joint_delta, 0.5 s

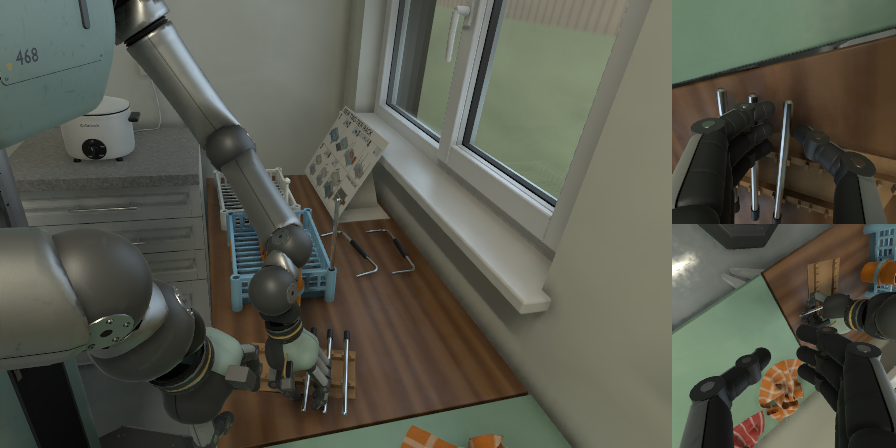R joints 64 71 -88 120 -50 -3 44, 421 -214 237, 10 46 -88, 1 88 47, 25, tips 0 -23 145, 23 21 146, 0 20 146, -23 21 146. L joints 32 9 -66 72 -46 -64 112, 486 -17 28, 26 1 -97, -96 -8 -26, 20, tips 0 19 145, 23 -18 146, 0 -18 146, -23 -18 147. Torso joints 922. Base. Camera 558 -560 689, -7 87 -49, 99 12 8

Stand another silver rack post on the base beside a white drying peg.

R500500500500500500500501t500499500i500500500m500500500r500500500 L501501500499501502499491t500496500i500504500m500505500r500505500 B500500500
